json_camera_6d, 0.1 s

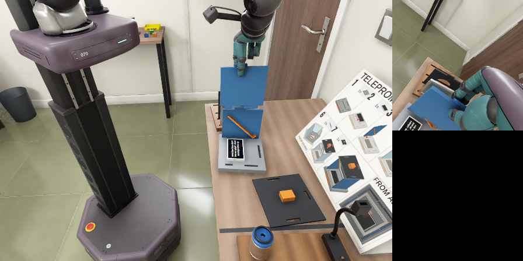R 125 -171 679, 4 79 62, 1 -62 79, 0, tips 15 37 124, 22 52 125, 5 52 125, -10 40 59, -21 38 54. Base. Camera 592, -4 -78 -63
{"arm": {"position": [0.125, -0.171, 0.679], "rotation": [-0.999, 0.025, 0.035, 0.012, -0.618, 0.786], "gripper": 0.000, "thumb": [0.015, 0.037, 0.124], "index": [0.022, 0.052, 0.125], "middle": [0.005, 0.052, 0.125], "ring": [-0.010, 0.040, 0.059], "little": [-0.021, 0.038, 0.054]}, "base": [0.000, 0.000, 0.000]}

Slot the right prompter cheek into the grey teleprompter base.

{"arm": {"position": [0.127, -0.102, 0.661], "rotation": [-0.998, 0.007, 0.065, 0.047, -0.627, 0.778], "gripper": 0.000, "thumb": [0.019, 0.067, 0.109], "index": [0.020, 0.036, 0.118], "middle": [0.005, 0.037, 0.117], "ring": [-0.010, 0.040, 0.059], "little": [-0.020, 0.038, 0.054]}, "base": [0.000, 0.000, 0.000]}
